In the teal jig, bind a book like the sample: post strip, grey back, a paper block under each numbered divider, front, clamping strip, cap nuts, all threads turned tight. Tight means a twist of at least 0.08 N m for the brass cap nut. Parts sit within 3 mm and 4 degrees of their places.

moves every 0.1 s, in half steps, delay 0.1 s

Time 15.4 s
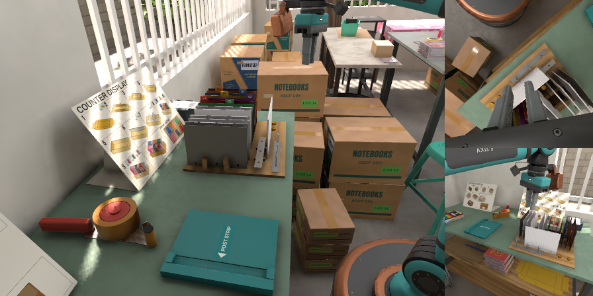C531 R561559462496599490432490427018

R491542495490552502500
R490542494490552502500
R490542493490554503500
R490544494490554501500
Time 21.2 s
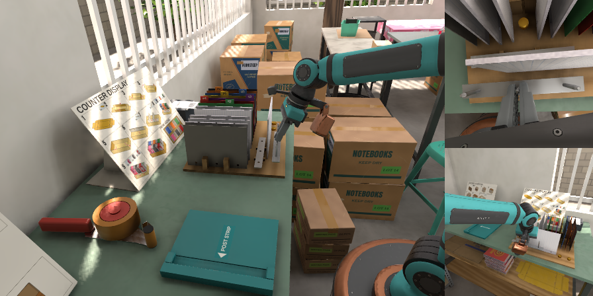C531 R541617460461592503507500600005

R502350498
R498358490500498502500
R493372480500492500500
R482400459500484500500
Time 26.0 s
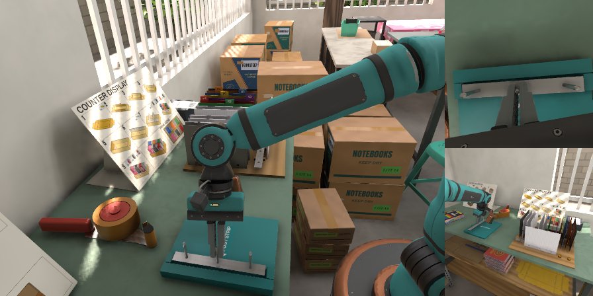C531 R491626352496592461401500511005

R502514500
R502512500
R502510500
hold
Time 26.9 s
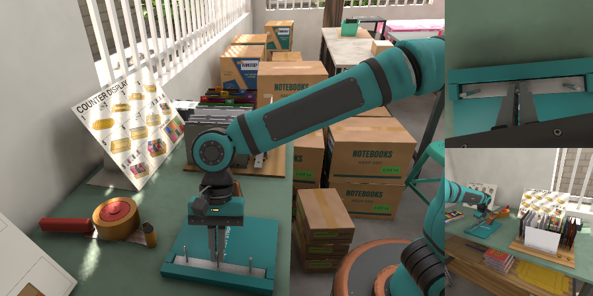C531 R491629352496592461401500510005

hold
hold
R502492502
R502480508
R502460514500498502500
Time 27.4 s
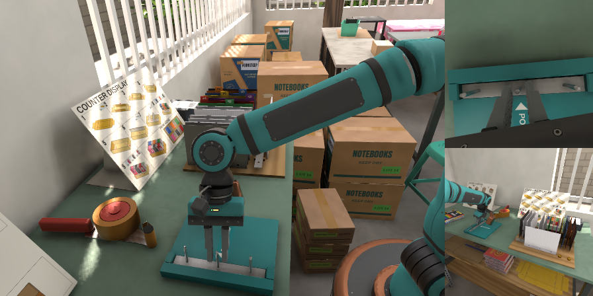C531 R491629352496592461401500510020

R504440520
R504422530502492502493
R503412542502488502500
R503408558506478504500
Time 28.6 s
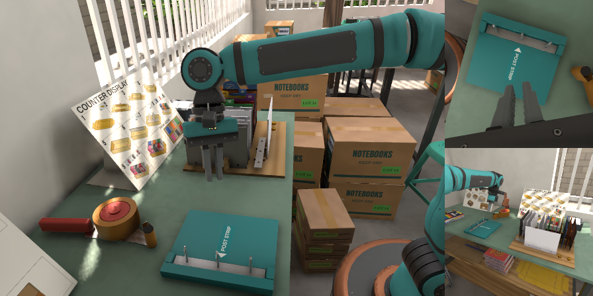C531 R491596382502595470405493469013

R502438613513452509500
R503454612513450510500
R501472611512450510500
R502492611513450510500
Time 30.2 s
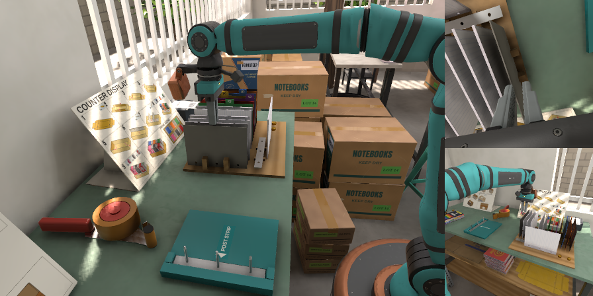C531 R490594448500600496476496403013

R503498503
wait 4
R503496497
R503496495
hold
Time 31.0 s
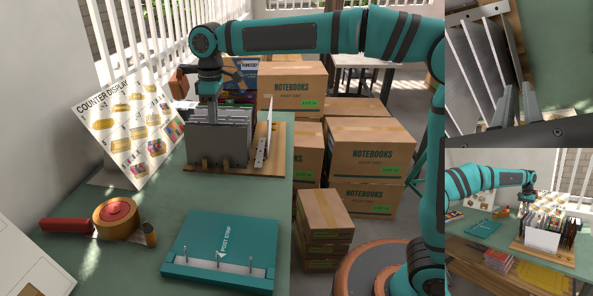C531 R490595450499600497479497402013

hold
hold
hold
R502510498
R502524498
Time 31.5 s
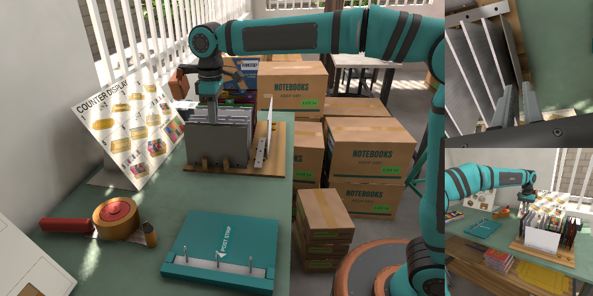C531 R490595449499600497479497402013

R502536498
R502542498
R503542497
R503538497
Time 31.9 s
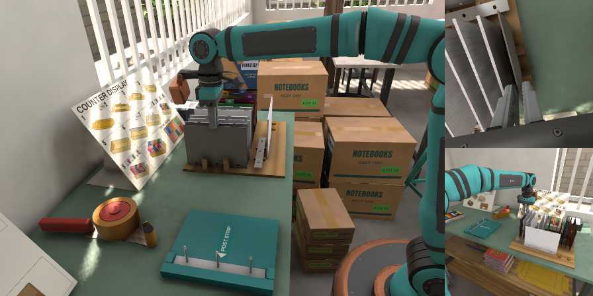C531 R490600449499600497479497402013

R503528497
hold
hold
R502498498500500500487
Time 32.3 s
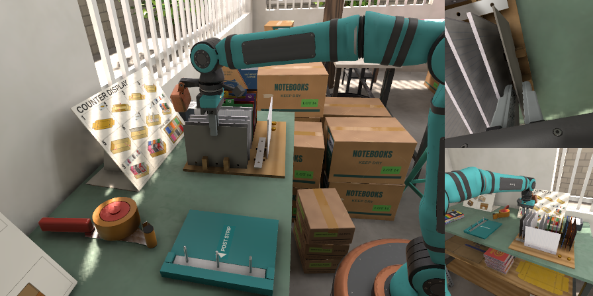C531 R490605449499600497479497402013

hold
hold
hold
R502494500
R502480500
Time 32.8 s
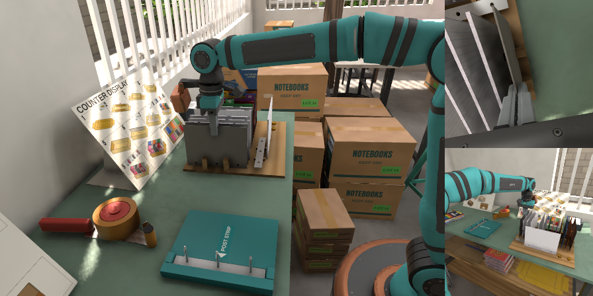C531 R490605449500600497479497402001

R502460500
R503434495
R504412489498500500500
R506400472494500501500
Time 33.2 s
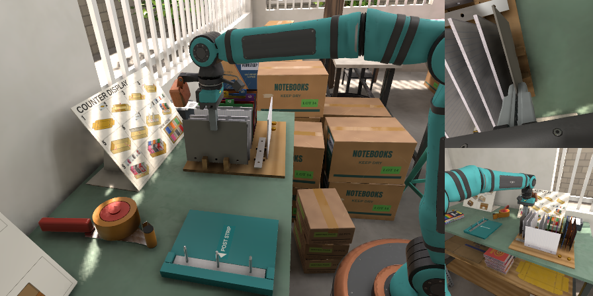C531 R490599449500600497479497402001

R508396449490500502500
R512404420482500504500
R514418395478500505500
R517432376473500506500
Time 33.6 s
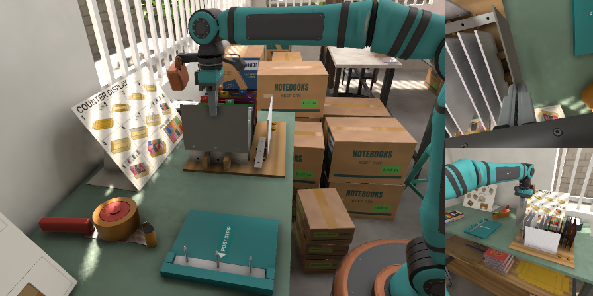C531 R491584441498600492479492403001

R516444366469502507500
R515460368465502507500
R514478376463502508500
R513498391459500509500
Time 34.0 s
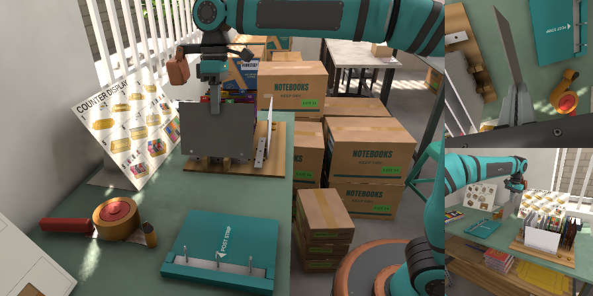C531 R493576422495597476479476405001

R510518406455500512500
R508532416452502513500
R508542425449502511500
R507546429447502512500
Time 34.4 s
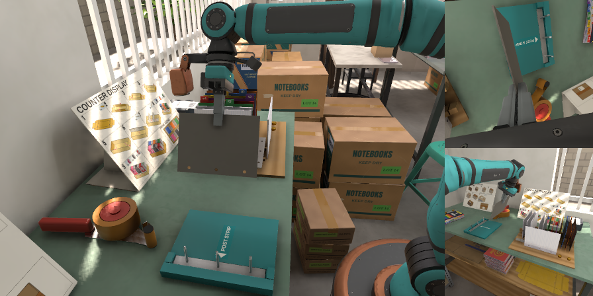C531 R495579407490588455481453414001

R507548431447502512500
R508546433449502511500
R507546433449502511500
R508546435449502512500
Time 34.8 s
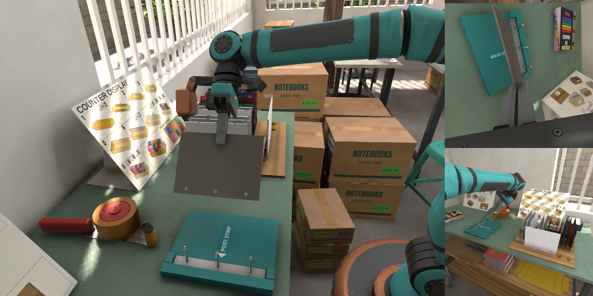C531 R495586396485572432484431430001

R508546435449502512500
R508544437449502512500
R508544437449502512500
R507548443453502511500
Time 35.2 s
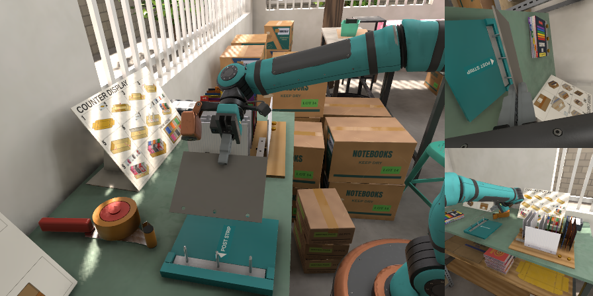C531 R496594386480550416488414451001

R506556449459502510500
R507564459467500508500
R507570469477500506500
R506570482484500504500
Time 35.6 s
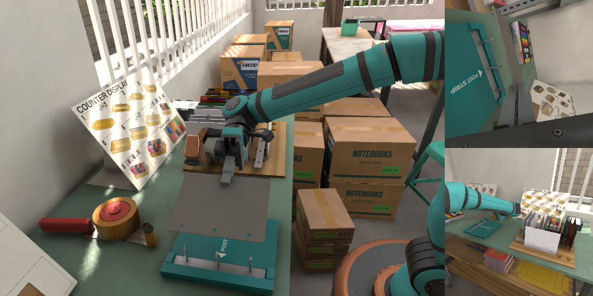C531 R497603379478530407493405471001

R504564491
R503544495
hold
hold
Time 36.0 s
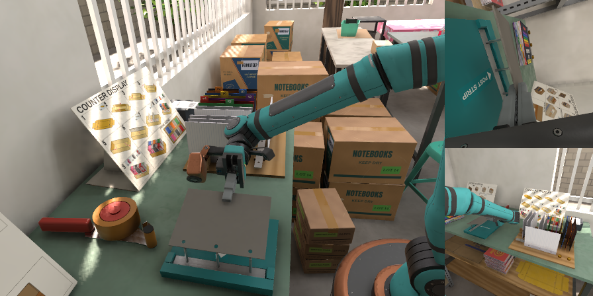C531 R497612377477525406494403476001

hold
hold
R502502500
R500506500502500500500
R500512502
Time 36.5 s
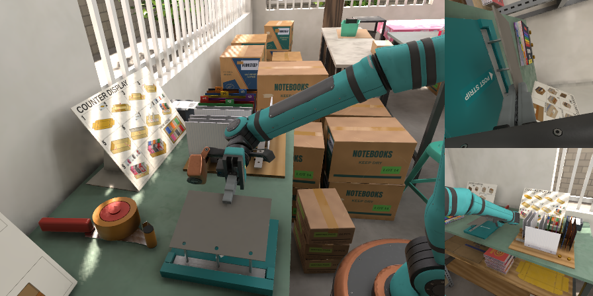C531 R497613377477525406494403476001

R500518502
R502524500502500501500
R502530500
R502532500
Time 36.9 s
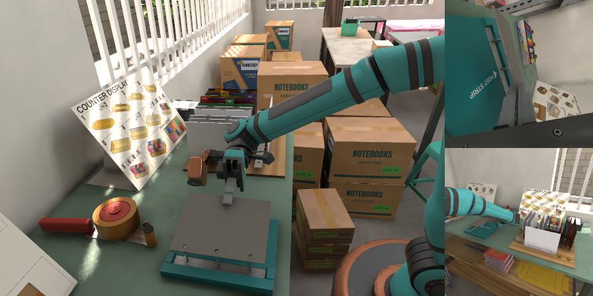C531 R497616377477526406494403475001

R502534500
R504532499
R503526497
R503516497
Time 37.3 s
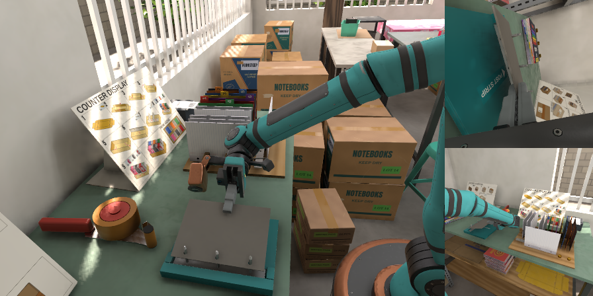C531 R497622377477526406494404474001

R501508498
hold
hold
R502498500
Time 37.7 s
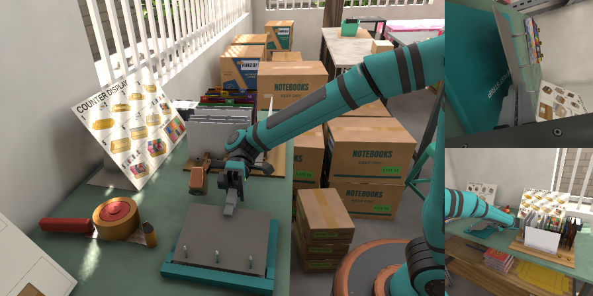C531 R497624377477526406494404474001

hold
R502498500500500500540
R502498500500500500540
R502498500500500500540
R501496498500500500531
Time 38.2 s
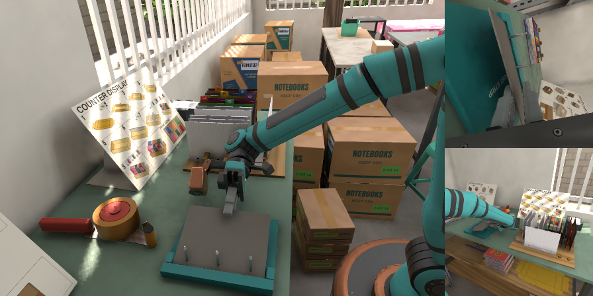C531 R497624377477526406494404474024

hold
hold
R502498500
R502500501506500499500
R503500503514500497500
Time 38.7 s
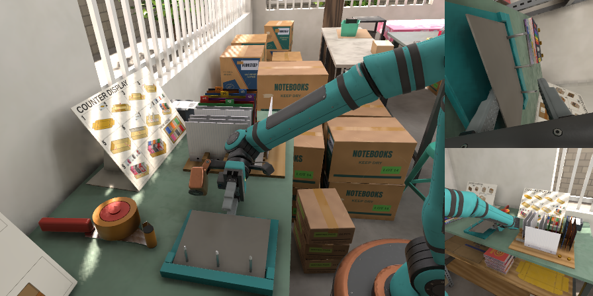C531 R497623377477526406494404474055

R504500507521500495500
R504502509529500493500
R505504511535500492500
R505504513539500491500
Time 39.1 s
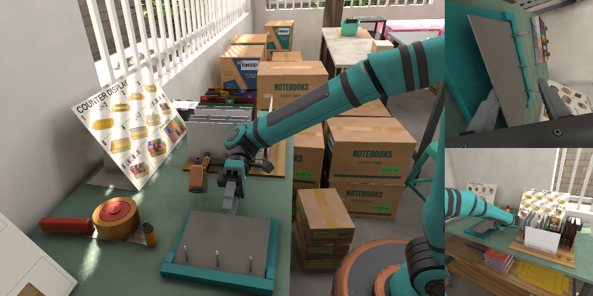C531 R497624378478535409492406466055

R505504513539500492500
R505504513537500493500
R505504511531500492500
R505498511525502494500
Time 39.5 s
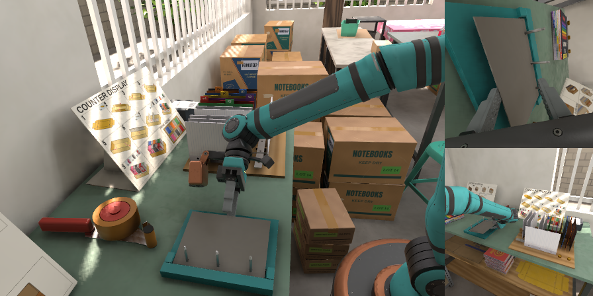C531 R498625380480554418488416448055

R505482511517502494500
R508462515511506495460
R513440526509512494460
R517426543510518489465
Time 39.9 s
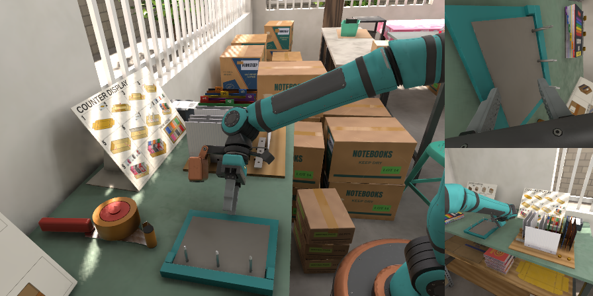C531 R498624382481563425484422439048

R523418562510526485500
R529420579513534481500
R535420590513538478500
R538422595516540476500
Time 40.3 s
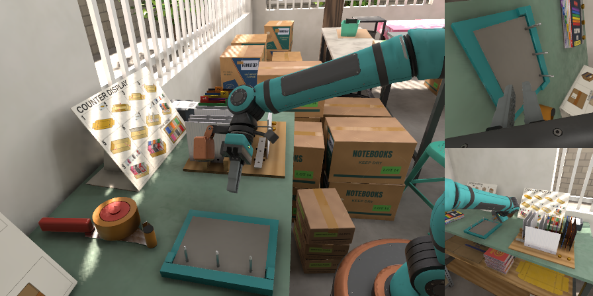C531 R501612391477568431471427438013

R538422597515542477500
R539424598516542476500
R541422600515542475500
R542424599516542475500
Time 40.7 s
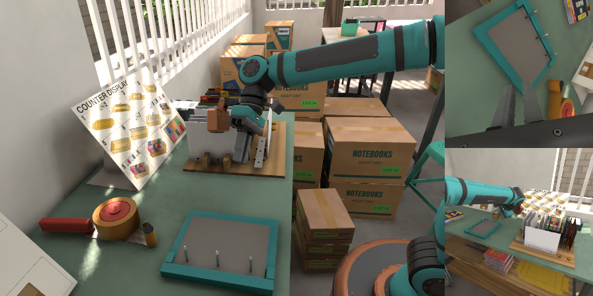C531 R507601406472576442449437441013

R540426600516542475500
R541430601517544475500
R543440600517544475500
R543454600517544475500
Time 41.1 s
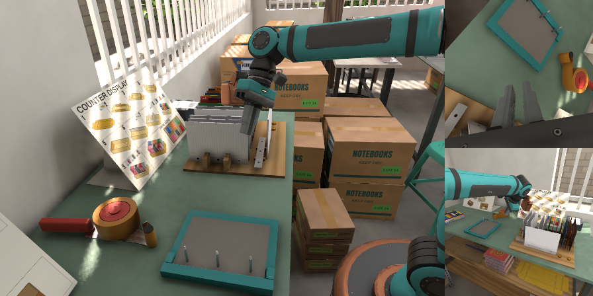C531 R513589421471584455429449451013

R544472601515542474500
R544488602516542474500
R544502601516542474500
R544508600516542474500
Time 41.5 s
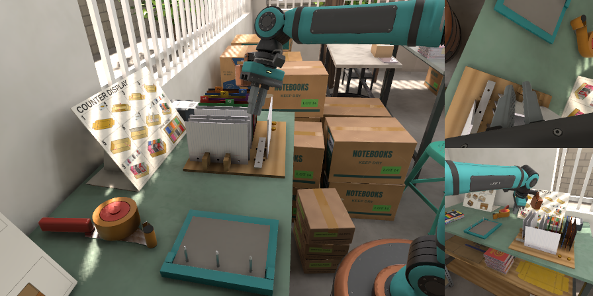C531 R519584437474591468414463466013

R544512599517542474500
R545516599517542474500
R545516601517542476500
R547516600516542475500
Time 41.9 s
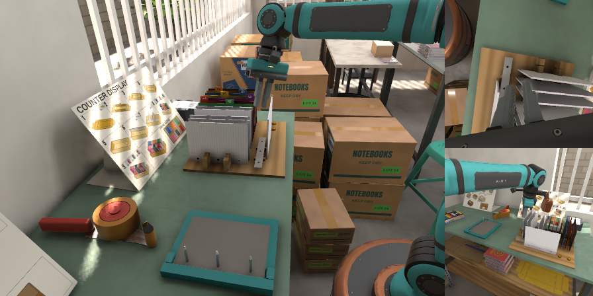C531 R527586454482597483403479487013

R546516600516542476500
R546518596516542475500
R541522587515538476500
R536528575513532480500
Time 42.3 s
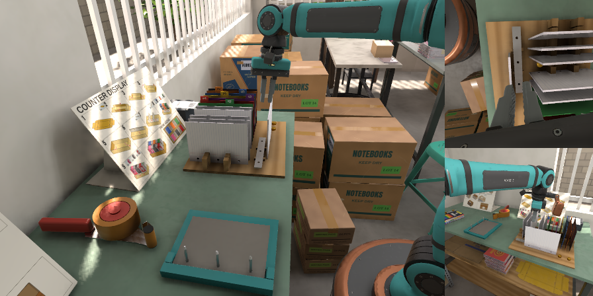C531 R533588468490599493401491505013

R527532556509524485500
R519534538507516489500
R512526520
hold
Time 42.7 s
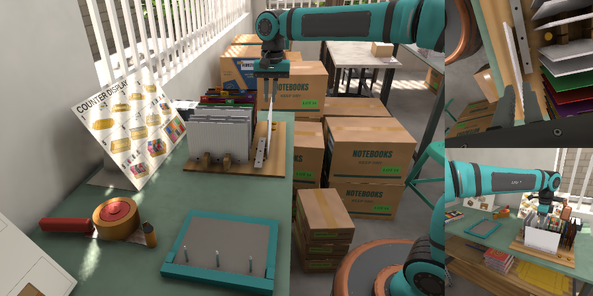C531 R537593478499600499402499520013

hold
hold
hold
R502510500
R502524500
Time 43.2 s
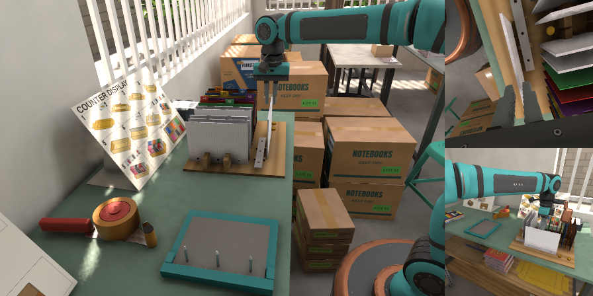C531 R538595480500600500402500522013

R502536500
R502542500
R502542500
R503538497
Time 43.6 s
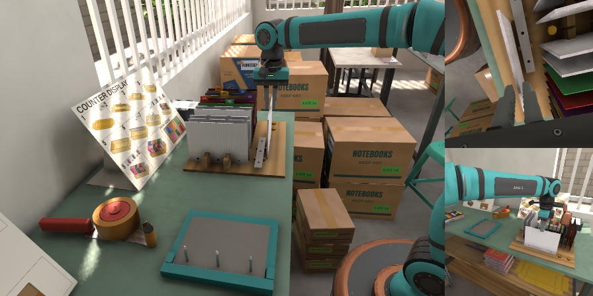C531 R538600480500600500402500522013

R503526497
hold
R502504498
R502500500500500502487
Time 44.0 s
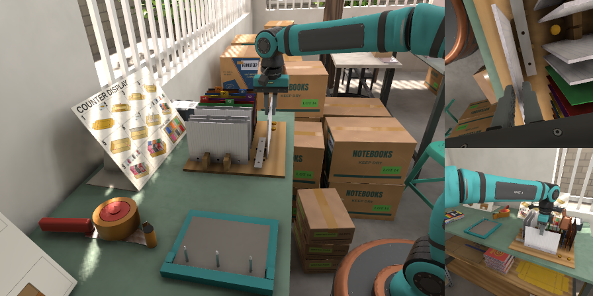C531 R538605480500600500402500522013

hold
hold
hold
R502496498
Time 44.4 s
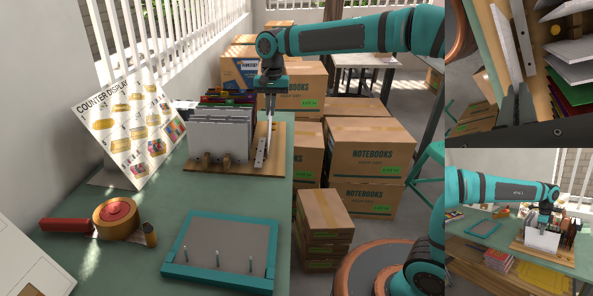C531 R538605480500600500402500522004

R503486495
R507472492
R508446488
R510422488
R508394488
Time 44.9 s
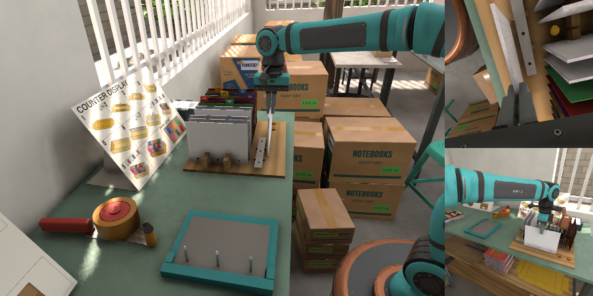C531 R538602479500600500402500522004

R506372490
R505358493
R502352491
R496364482497496505500
